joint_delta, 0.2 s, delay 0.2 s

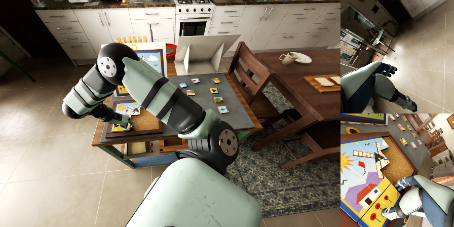R joints 122 -2 35 86 64 -51 117, 465 -144 49, 14 12 -98, -72 -67 -19, 60, tips 13 2 105, 20 76 105, 5 75 105, -8 35 49. L joints 170 63 37 111 75 -8 -42, 453 380 260, 0 0 -100, -99 -15 0, 81, tips 13 10 103, 18 -89 104, 3 -89 105, -11 -90 102. Torso joints 634. Base. Head -53 55. Camera 97 -56 576, 34 -46 -82, -80 -60 0

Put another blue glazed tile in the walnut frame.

R588584465654477585391502t500499500i500501500m500501500r500499506 L500500500501500500501500 B500500500 E501500
